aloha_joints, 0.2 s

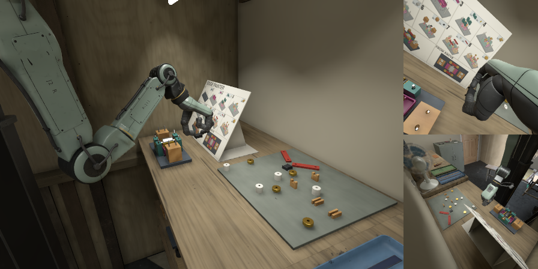R joints -47 3 123 -17 -96 26, 423 312 954, -5 -1 -100, 96 26 -5, 10, tips 23 35 129, 24 74 131, 8 54 76, -13 52 67. Torso joints 711. Base. Camera 383 -501 1277, 6 93 -37, 99 -9 -7
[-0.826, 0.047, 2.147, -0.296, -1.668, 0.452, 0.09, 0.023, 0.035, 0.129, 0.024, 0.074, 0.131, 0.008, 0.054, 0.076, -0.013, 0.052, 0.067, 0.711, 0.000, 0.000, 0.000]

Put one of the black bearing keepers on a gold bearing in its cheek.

[-0.978, 0.079, 2.101, -0.363, -1.698, 0.586, 0.00, 0.023, 0.039, 0.127, 0.025, 0.068, 0.128, 0.008, 0.054, 0.076, -0.013, 0.051, 0.067, 0.711, 0.000, 0.000, 0.000]
